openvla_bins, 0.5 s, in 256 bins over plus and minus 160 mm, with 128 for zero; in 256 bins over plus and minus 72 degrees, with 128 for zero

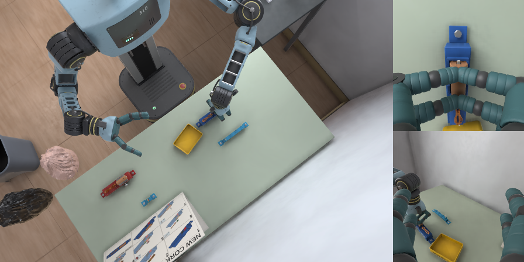R -186 10 897, 98 17 6, -16 97 -17, 112, tips 19 -66 131, 19 66 131, -19 66 131, -19 -66 131. L 99 -97 1212, 2 13 99, 60 79 -12, 0, tips 19 4 106, 19 -5 106, -19 -5 106, -19 5 106. Base. Camera 1221, 0 -14 -99

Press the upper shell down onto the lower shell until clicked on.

128 128 128 128 128 128 255 128 128 128 128 128 128 128 128 128 128 128 128 128 127 130 128 128 128 0 128 128 128 128 129 129 128 128 128 128 129 128 128 128 128
